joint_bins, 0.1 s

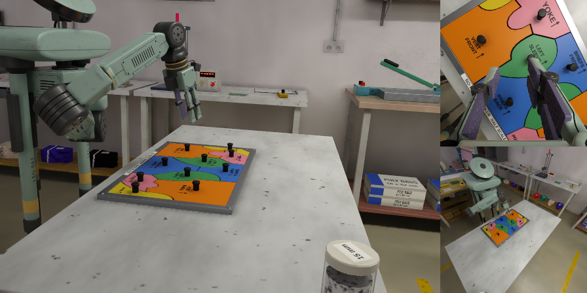R joints 68 104 -47 120 -53 98 1, 562 41 161, 13 29 -95, 91 -40 0, 39. Torso joints 601. Base. Camera 999 -1068 387, -28 92 -26, 95 30 4

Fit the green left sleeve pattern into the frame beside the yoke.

done
